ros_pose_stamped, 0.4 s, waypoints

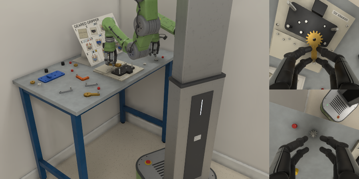R 478 -90 55, 0 0 -100, -68 73 0, 31, tips 19 -23 147, 18 23 147, -18 23 147, -18 -23 146. L 436 250 60, -1 -1 -100, -76 65 0, 9, tips 19 12 146, 18 -13 145, -18 -12 145, -18 12 146. Base. Camera -1126 855 776, 79 -39 -48, -45 -90 -1
right_pose: {position: {x: 0.4777, y: -0.0899, z: 0.0549}, orientation: {x: -0.368, y: 0.930, z: 0.000, w: 0.000}}
right_gripper: {position: 0.0308}
right_thumb: {thumb_x: 0.0185, thumb_y: -0.0235, thumb_z: 0.1465}
right_index: {index_x: 0.0184, index_y: 0.0233, index_z: 0.1469}
right_middle: {middle_x: -0.0184, middle_y: 0.0231, middle_z: 0.1466}
right_ring: {ring_x: -0.0184, ring_y: -0.0235, ring_z: 0.1465}
left_pose: {position: {x: 0.4363, y: 0.2501, z: 0.0599}, orientation: {x: 0.419, y: -0.908, z: 0.001, w: 0.006}}
left_gripper: {position: 0.0093}
left_thumb: {thumb_x: 0.0190, thumb_y: 0.0124, thumb_z: 0.1456}
left_index: {index_x: 0.0184, index_y: -0.0130, index_z: 0.1454}
left_middle: {middle_x: -0.0184, middle_y: -0.0122, middle_z: 0.1454}
left_ring: {ring_x: -0.0184, ring_y: 0.0122, ring_z: 0.1455}
base: {forward: 0.0000, left: 0.0000, turn_left: 0.000}

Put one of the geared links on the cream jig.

right_pose: {position: {x: 0.4777, y: -0.0902, z: 0.0549}, orientation: {x: -0.368, y: 0.930, z: 0.000, w: 0.000}}
right_gripper: {position: 0.0313}
right_thumb: {thumb_x: 0.0185, thumb_y: -0.0237, thumb_z: 0.1466}
right_index: {index_x: 0.0184, index_y: 0.0237, index_z: 0.1470}
right_middle: {middle_x: -0.0184, middle_y: 0.0235, middle_z: 0.1467}
right_ring: {ring_x: -0.0184, ring_y: -0.0234, ring_z: 0.1468}
left_pose: {position: {x: 0.4378, y: 0.2484, z: 0.0512}, orientation: {x: 0.419, y: -0.908, z: 0.006, w: 0.006}}
left_gripper: {position: 0.0000}
left_thumb: {thumb_x: 0.0188, thumb_y: -0.0123, thumb_z: 0.1318}
left_index: {index_x: 0.0184, index_y: 0.0230, index_z: 0.1235}
left_middle: {middle_x: -0.0184, middle_y: 0.0226, middle_z: 0.1235}
left_ring: {ring_x: -0.0184, ring_y: -0.0235, ring_z: 0.1236}
base: {forward: -0.0001, left: 0.0001, turn_left: 0.000}
